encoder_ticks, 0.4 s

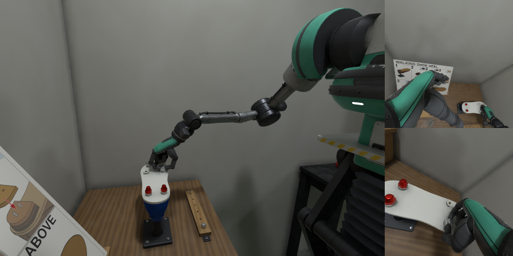R joints 0 44 -7 99 25 -59 32, 468 -385 169, -1 1 -100, 97 -26 -1, 4, tips 18 33 106, 18 61 108, 7 44 64, -9 41 58, -21 40 52. L joints 71 18 -25 100 57 -106 85, 498 31 646, -4 -73 -68, -93 -22 29, 96, tips 15 12 123, 21 -106 124, 4 -106 125, -13 -107 122, -28 -104 102. Torso joints 428. Base. Camera 514 261 494, -23 -94 -24, -97 23 2
2044,2544,1967,3176,2336,1378,2407,4,18,33,106,18,61,108,7,44,64,-9,41,58,-21,40,52,2852,2252,1763,3181,2694,847,3019,96,15,12,123,21,-106,124,4,-106,125,-13,-107,122,-28,-104,102,428,0,0,2048

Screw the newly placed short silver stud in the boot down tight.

2170,2310,1958,3105,1920,1014,2890,0,18,38,103,19,53,104,7,45,62,-10,42,57,-21,42,51,2853,2251,1762,3181,2693,847,3020,96,15,12,123,21,-106,124,4,-106,125,-13,-107,122,-28,-104,102,428,0,0,2048
